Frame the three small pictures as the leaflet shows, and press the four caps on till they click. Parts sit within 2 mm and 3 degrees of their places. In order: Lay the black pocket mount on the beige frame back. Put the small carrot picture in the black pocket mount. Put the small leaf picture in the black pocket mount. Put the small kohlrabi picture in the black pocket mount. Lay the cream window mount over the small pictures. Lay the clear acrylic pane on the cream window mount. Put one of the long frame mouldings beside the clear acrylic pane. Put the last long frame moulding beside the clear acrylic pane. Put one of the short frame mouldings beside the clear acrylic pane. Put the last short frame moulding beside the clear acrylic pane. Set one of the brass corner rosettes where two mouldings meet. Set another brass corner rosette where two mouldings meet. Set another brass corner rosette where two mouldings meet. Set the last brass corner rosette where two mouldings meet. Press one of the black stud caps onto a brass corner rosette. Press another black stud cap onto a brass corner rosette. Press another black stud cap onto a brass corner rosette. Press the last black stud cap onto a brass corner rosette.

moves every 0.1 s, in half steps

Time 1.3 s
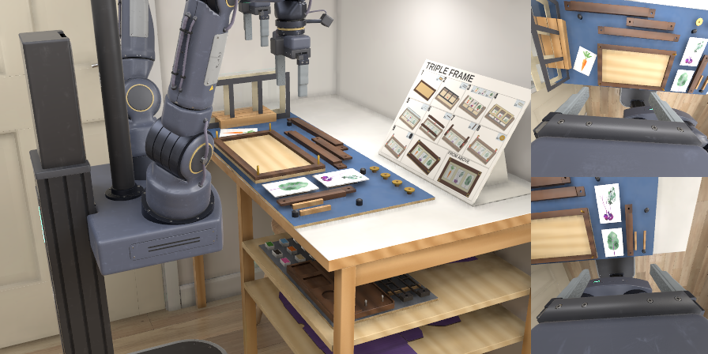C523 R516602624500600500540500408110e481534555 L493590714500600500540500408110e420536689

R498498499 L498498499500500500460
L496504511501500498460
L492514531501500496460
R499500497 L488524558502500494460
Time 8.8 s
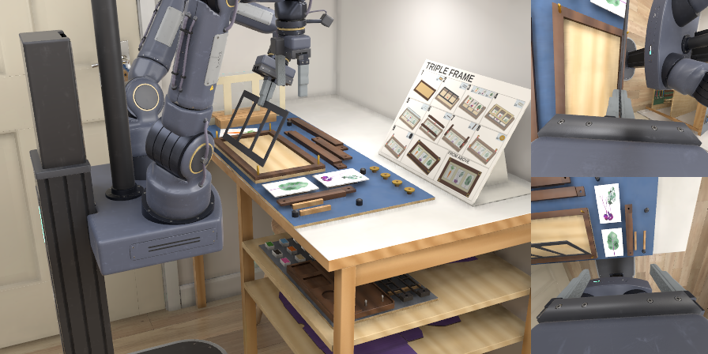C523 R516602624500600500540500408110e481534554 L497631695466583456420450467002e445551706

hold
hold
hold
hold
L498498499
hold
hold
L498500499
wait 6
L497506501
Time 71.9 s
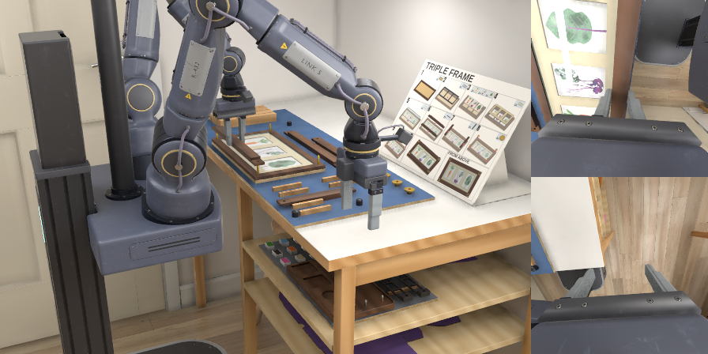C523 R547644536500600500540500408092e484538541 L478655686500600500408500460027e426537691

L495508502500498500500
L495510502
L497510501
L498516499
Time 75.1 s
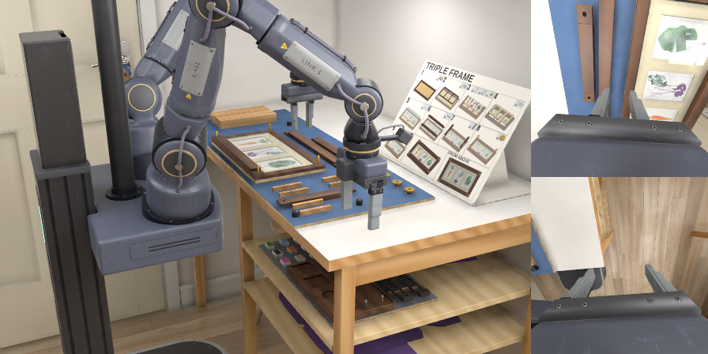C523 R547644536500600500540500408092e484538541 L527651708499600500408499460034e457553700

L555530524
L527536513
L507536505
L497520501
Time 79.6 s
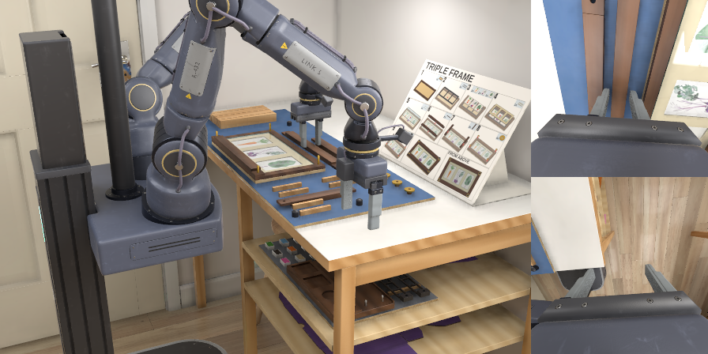C523 R547644537500600500540500408092e484538541 L532665710500600500408500460036e467563703

L498510499
L498518499500498500464
L497514501
hold
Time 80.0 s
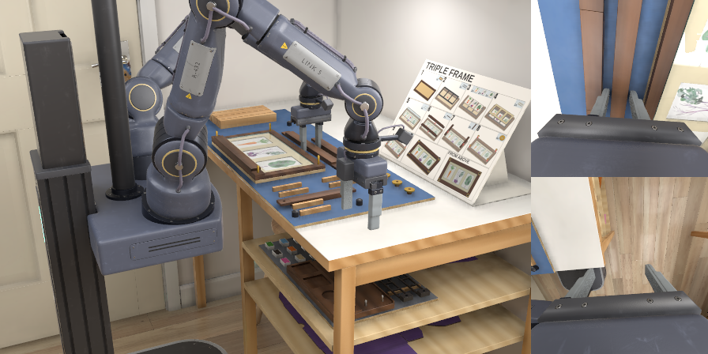C523 R547644537500600500540500408092e484538541 L532668710500600500409500459031e468564703

L498500499
hold
hold
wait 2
L498480499
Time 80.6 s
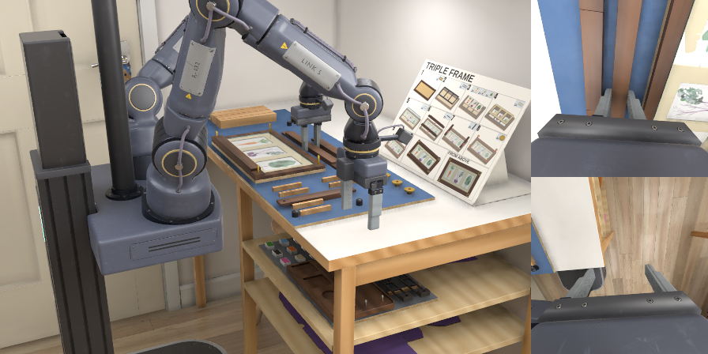C523 R547644537500600500540500408092e484538541 L532668710500600500409500459027e468564703

L498458499
L496430499
L491418496
L465434486
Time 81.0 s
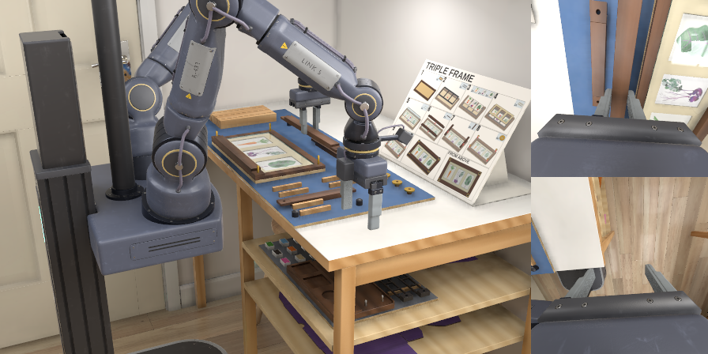C523 R547644537500600500540500408092e484538541 L530653709500600500409500459027e463558701

L439462474500502500500
L438488473
L450506480
L470520488
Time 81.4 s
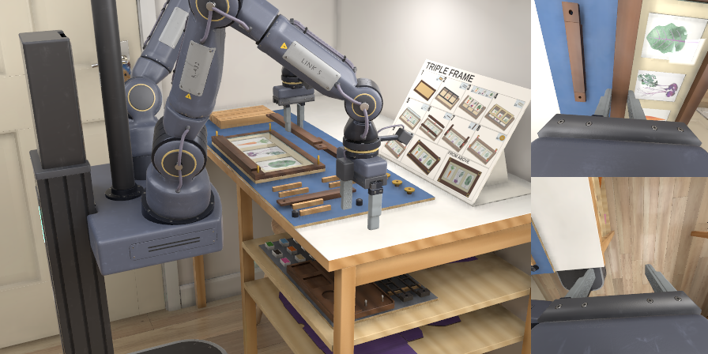C523 R547644536500600500540500408092e484538541 L518652704500600500408500460027e453550699

L487524495
L496518499
hold
hold
hold
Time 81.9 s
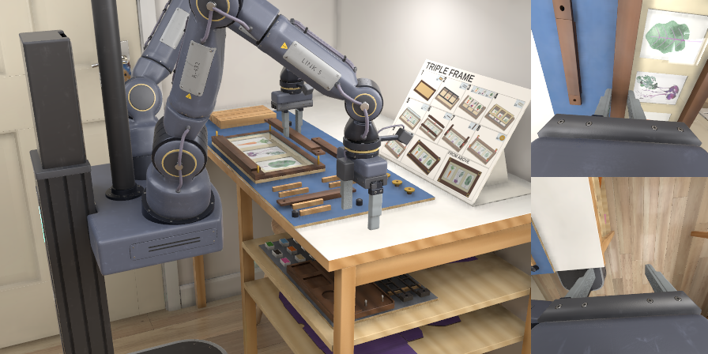C523 R547644537500600500540500408092e484538541 L518655704500600500408500460027e454551700

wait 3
L497502501498500499500
L499506504
L499510502
L498512499
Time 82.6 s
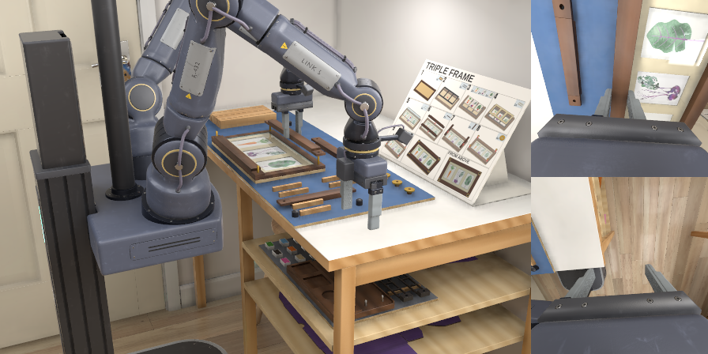C523 R547644537500600500540500408092e484538541 L518656704500600499408500460027e455552700

L497518501
L497522501
L498522499
L498520499
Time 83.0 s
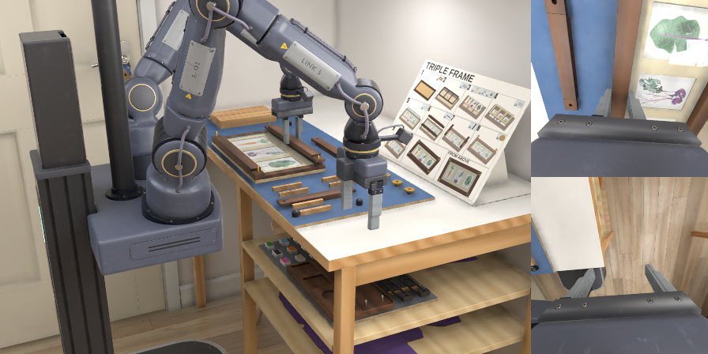C523 R547644537500600500540500408092e484538541 L518661704500600500408500460027e457553701

L498512499
hold
hold
hold
L497498501498500499512
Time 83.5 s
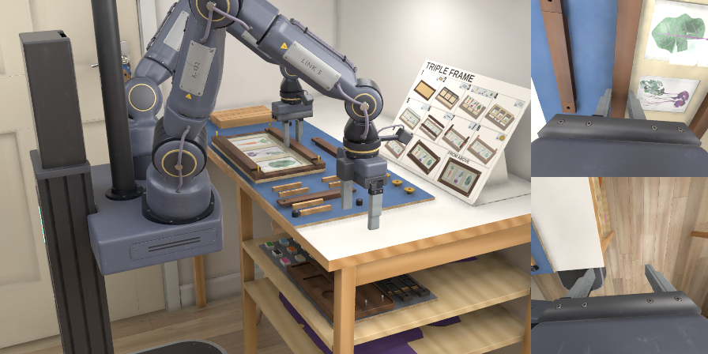C523 R547644537500600500540500408092e484538541 L518663704500600500408500460027e457554701

hold
hold
hold
hold
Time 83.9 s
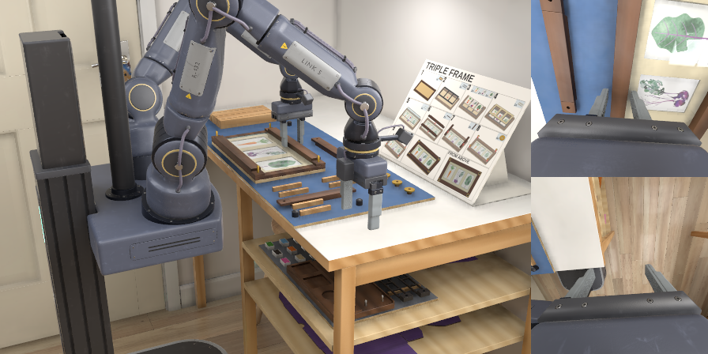C523 R547644537500600500540500408092e484538541 L518663704500600499408500460039e457554701

hold
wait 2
L500480500
L502460501
L517444505
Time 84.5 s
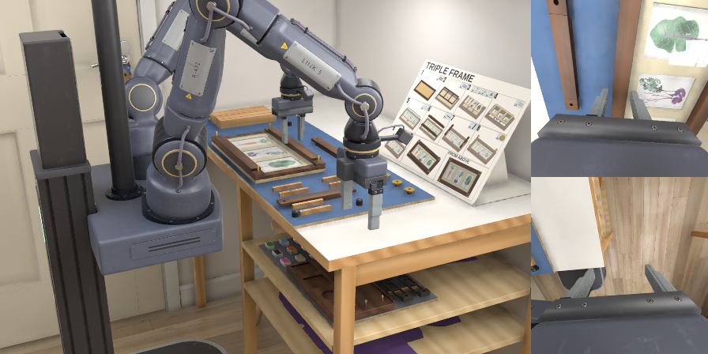C523 R547644537500600500540500408092e484538541 L518659704500600499408500460039e455553701

L538440513
L562462523502500501500
L579488528
L584504527
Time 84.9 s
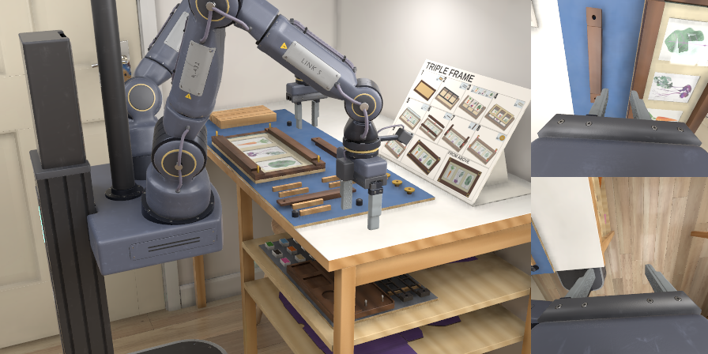C523 R547644537500600500540500408092e484538541 L531650709500600500408500460039e462557700

L574512525
L551530518
L522546509
L505544504
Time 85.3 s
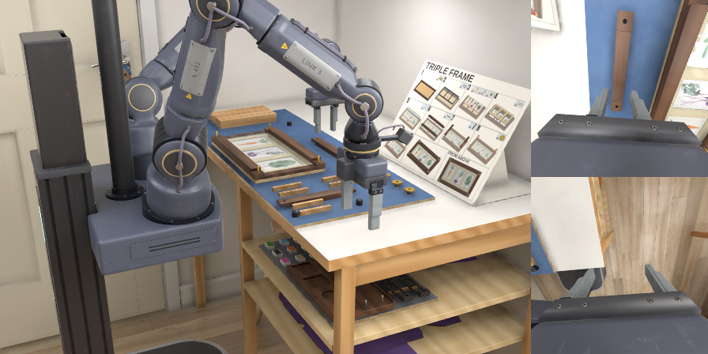C523 R547644537500600500540500408092e484538541 L543657712499600499408499460039e472567701

L499534502
L498520499
hold
hold
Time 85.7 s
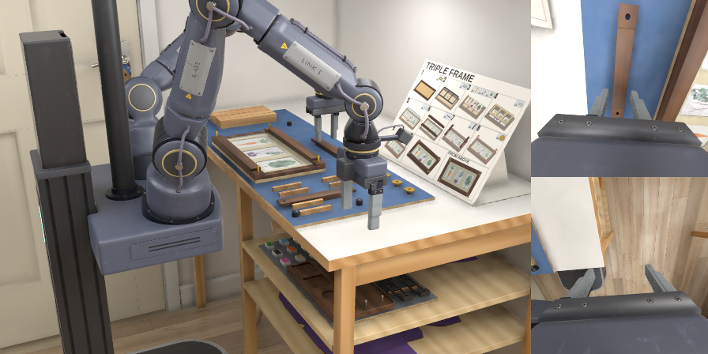C523 R547644537500600500540500408092e484538541 L543662712500600500408500460039e473569702

L497498501
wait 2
L497512501
L497524501
L497530501
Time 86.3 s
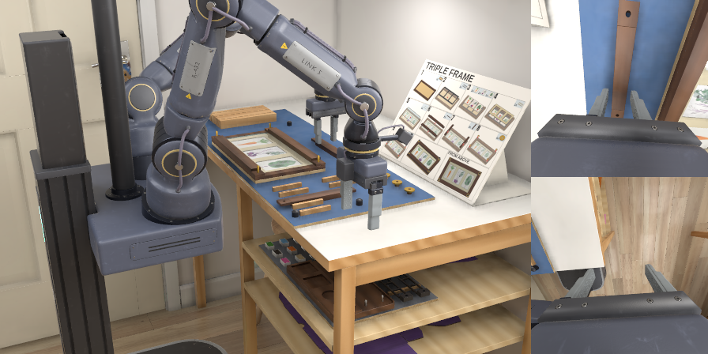C523 R547644536500600500540500408092e484538541 L543664713500600500408500460039e474570702

L496524499
L496514499
hold
hold
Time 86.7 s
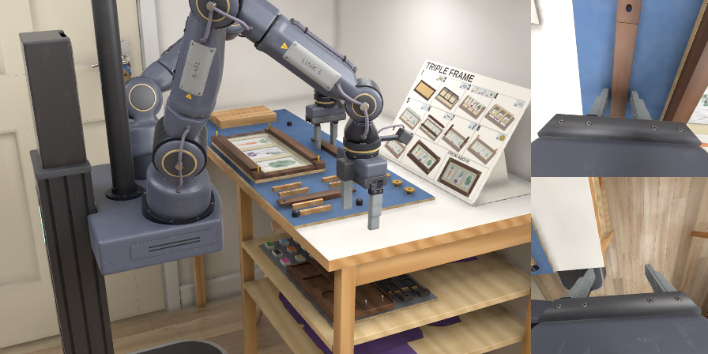C523 R547644537500600500540500408092e484538541 L543668713500600500408500460039e475571702

L500498500500500500461
hold
L498498499
hold
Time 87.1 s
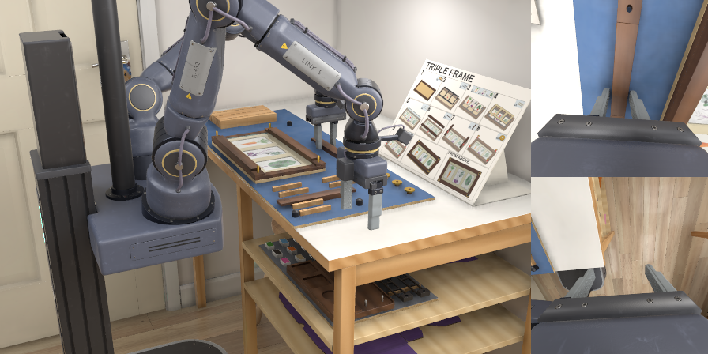C523 R547644537500600500540500408092e484538541 L543668713500600500408500460029e475572702

hold
hold
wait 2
L498474499
L496448500
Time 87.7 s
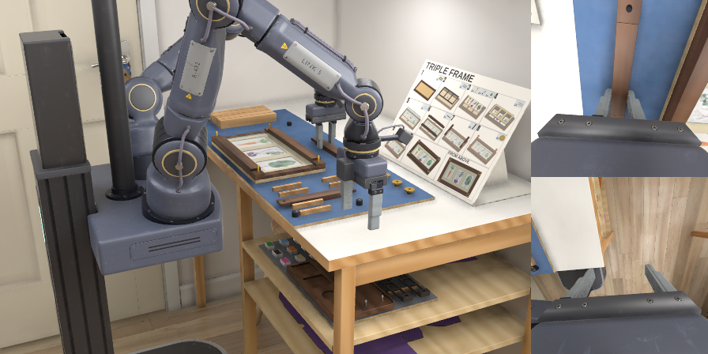C523 R547644537500600500540500408092e484538541 L543666713500600500408500460027e474571702

L490422503501496498500
L477414504500488500500
L451440510500472500500
L428478519500456500500
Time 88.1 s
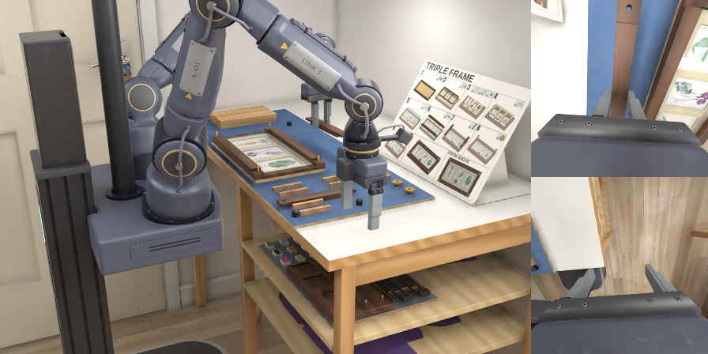C523 R547644536500600500540500408092e484538541 L537651714500600500413501450027e466561701

L418496521500450500500
L418498521499448502500
L421500520497448501500
L423502521498450499500
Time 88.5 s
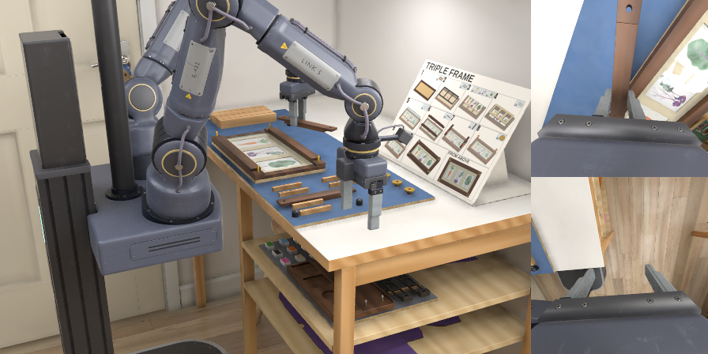C523 R547644537500600500540500408092e484538541 L520651718500600500439500421027e455552701

L423500521500450500500
L423500519500448500500
L423500519500448500500
L423500521499450502500
